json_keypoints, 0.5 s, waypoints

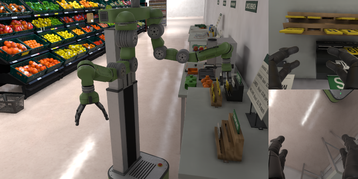R 159 -659 1066, 0 0 -100, 64 77 0, 126, tips 18 -74 147, 18 74 147, -18 74 147, -18 -74 147. L 593 336 1020, 8 3 -100, -31 95 0, 62, tips 18 38 140, 18 -40 140, -18 -39 140, -18 39 140. Base. Camera 930 -1438 1601, -51 79 -34, 85 53 -4
{"right": {"points": [158.9, -658.7, 1186.3, 112.2, -714.9, 1066.3, 205.4, -602.5, 1066.3], "thumb": [18.4, -73.8, 146.7], "index": [18.4, 73.7, 146.7], "middle": [-18.4, 73.7, 146.7], "ring": [-18.4, -73.7, 146.7]}, "left": {"points": [583.2, 333.0, 1139.5, 580.6, 374.9, 1019.9, 606.2, 297.3, 1020.0], "thumb": [18.4, 38.1, 139.8], "index": [18.4, -39.7, 139.9], "middle": [-18.4, -39.5, 140.0], "ring": [-18.4, 39.4, 140.1]}, "base": [0.0, 0.0, 0.000]}

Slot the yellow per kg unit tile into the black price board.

{"right": {"points": [158.4, -659.4, 1185.9, 111.8, -715.5, 1065.9, 205.1, -603.0, 1066.0]}, "left": {"points": [539.2, 254.4, 1131.0, 536.4, 296.7, 1011.4, 562.1, 218.5, 1011.5], "thumb": [18.4, 39.5, 140.2], "index": [18.4, -39.2, 139.9], "middle": [-18.4, -39.0, 140.0], "ring": [-18.4, 38.9, 140.0]}}
